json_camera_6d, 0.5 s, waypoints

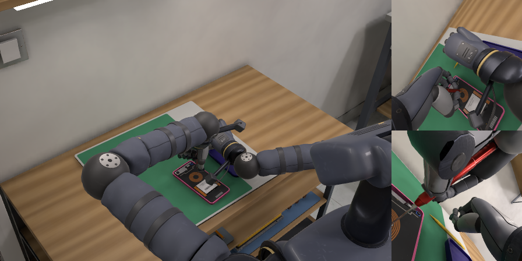R 23 14 1440, -27 -1 96, -50 -85 -15, 0, tips 35 65 102, 21 42 64, 5 40 64, -10 38 59, -22 38 55. L 4 105 1322, 0 86 51, 31 48 -82, 0, tips 18 -36 107, 19 -56 108, 6 -45 63, -11 -43 56, -22 -42 51. Base. Camera 1796, 2 -75 -66
{"right": {"position": [0.023, 0.014, 1.440], "rotation": [-0.820, 0.525, -0.227, -0.504, -0.851, -0.148], "gripper": 0.000, "thumb": [0.035, 0.065, 0.102], "index": [0.021, 0.042, 0.064], "middle": [0.005, 0.040, 0.064], "ring": [-0.010, 0.038, 0.059], "little": [-0.022, 0.038, 0.055]}, "left": {"position": [0.004, 0.105, 1.322], "rotation": [0.951, -0.158, 0.265, 0.309, 0.484, -0.819], "gripper": 0.000, "thumb": [0.018, -0.036, 0.107], "index": [0.019, -0.056, 0.108], "middle": [0.006, -0.045, 0.063], "ring": [-0.011, -0.043, 0.056], "little": [-0.022, -0.042, 0.051]}, "base": [0.000, 0.000, 0.000]}

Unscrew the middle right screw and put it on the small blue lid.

{"right": {"position": [0.022, 0.014, 1.440], "rotation": [-0.820, 0.525, -0.227, -0.504, -0.851, -0.148], "gripper": 0.000, "thumb": [0.034, 0.065, 0.102], "index": [0.021, 0.042, 0.065], "middle": [0.005, 0.040, 0.064], "ring": [-0.010, 0.038, 0.059], "little": [-0.022, 0.037, 0.055]}, "left": {"position": [0.006, 0.107, 1.323], "rotation": [0.780, -0.370, 0.504, 0.622, 0.373, -0.688], "gripper": 0.000, "thumb": [0.018, -0.044, 0.103], "index": [0.020, -0.051, 0.105], "middle": [0.006, -0.045, 0.063], "ring": [-0.011, -0.043, 0.055], "little": [-0.021, -0.042, 0.051]}, "base": [0.000, 0.000, 0.000]}
